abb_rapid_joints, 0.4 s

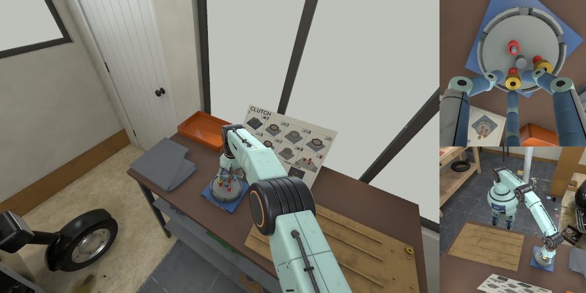R joints -46 71 38 -3 67 -46, 487 506 89, 0 1 -100, -4 100 1, 31, tips 0 -24 146, 20 12 147, -21 11 147. Torso joints 321. Base. Camera 36 256 776, 59 40 -70, 56 -83 0
MoveAbsJ [-45.6,71.1,38.3,-2.6,67.4,-45.5], vmax, fine, tool0;
g_MoveTo 31.1;
Set_thumb [0.0,-23.6,146.5];
Set_index [20.0,11.9,146.6];
Set_middle [-20.8,11.4,146.7];
Set_torso [321.0];
Set_base [0.0,0.0,0.0];

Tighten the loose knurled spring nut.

MoveAbsJ [-45.6,71.4,38.6,-2.6,66.9,-88.9], vmax, fine, tool0;
g_MoveTo 14.8;
Set_thumb [0.0,-18.1,144.5];
Set_index [13.0,7.7,143.6];
Set_middle [-12.7,7.4,143.7];
Set_base [-0.1,-0.1,0.0];
